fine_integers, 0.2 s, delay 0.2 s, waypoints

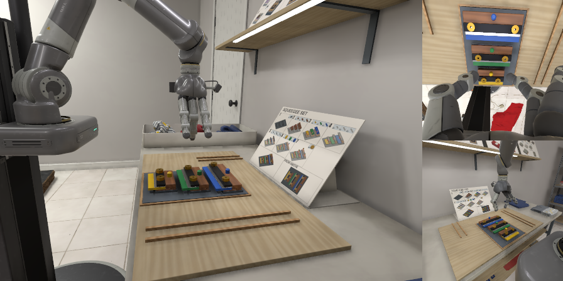R 502 -50 200, 1 -2 -100, 9 -100 2, 60, tips 0 -42 176, 30 124 157, 0 41 178, -30 125 157. Base. Camera 449 -776 341, 16 96 -23, 99 -16 4
50226,-5005,20026,31222,1389,169,5951,0,-4228,17571,3034,12436,15732,0,4053,17834,-3034,12469,15703,0,0,0

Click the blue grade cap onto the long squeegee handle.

46116,-5406,18765,31377,1398,-6,5934,0,-4256,17566,3034,12428,15740,0,4064,17827,-3034,12329,15813,0,-1,12
